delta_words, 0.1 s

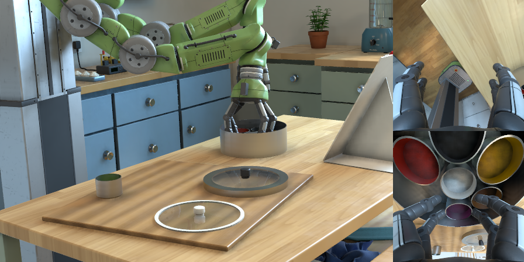R 114 397 1674, -12 96 -26, 90 0 -43, 60, tips 18 -38 139, 18 38 139, -18 33 148, -18 -33 148. L 160 319 2019, 0 100 0, 27 0 -96, 126, tips 18 74 147, 18 -74 147, -18 -74 147, -18 74 147. Base. Camera 446, -1 22 98, 100 5 0

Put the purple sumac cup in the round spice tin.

R right 1 down 3 near 1 tipaway 0 open 1i500500500m500492499r500509499 L tipaway 0 B500500500
